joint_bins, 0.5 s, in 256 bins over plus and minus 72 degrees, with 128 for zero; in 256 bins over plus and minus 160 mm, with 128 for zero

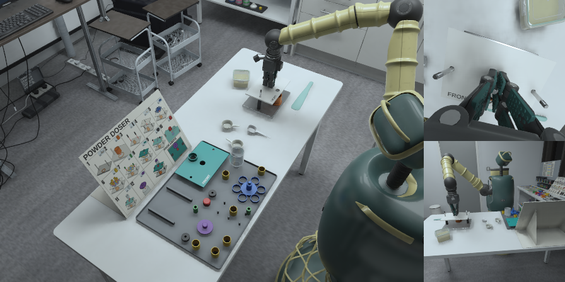R joints 160 42 8 106 -48 -64 18, 666 -449 114, 0 0 -100, 2 -100 0, 5. Torso joints 385. Base. Camera 160 798 1185, 37 -55 -75, -84 -55 -1

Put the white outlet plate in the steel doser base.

127 128 128 128 127 129 129 0 129 128 128 128
